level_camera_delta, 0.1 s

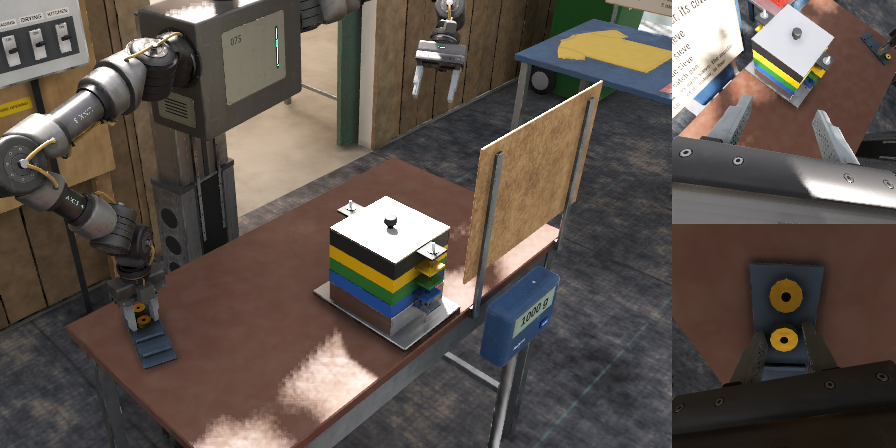R -413 1026 1171, 0 100 -1, 73 1 68, 42. L 231 650 1531, -22 71 -67, -95 0 31, 71. Base. Camera 1049, 0 55 83, 100 -1 0

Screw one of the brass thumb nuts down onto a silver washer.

R500500500500500500493 L500500500 B500500500
